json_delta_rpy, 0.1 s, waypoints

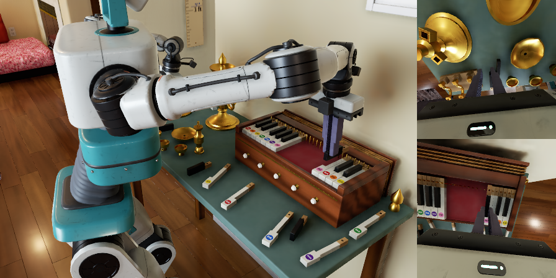R 575 -179 163, 9 1 -100, 30 -95 1, 11. L 237 425 70, -19 3 -98, 20 -98 -7, 24. Base. Camera 27 -876 658, 25 84 -48, 96 -29 -2

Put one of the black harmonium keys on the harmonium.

{"right": {"position": {"x": -0.3, "y": -0.6, "z": -17.4}, "grip": 0.00}, "left": {"position": {"x": 0.5, "y": -0.4, "z": 0.6}}, "base": {"forward": -0.4, "left": 0.0, "turn_left": 0.0}}
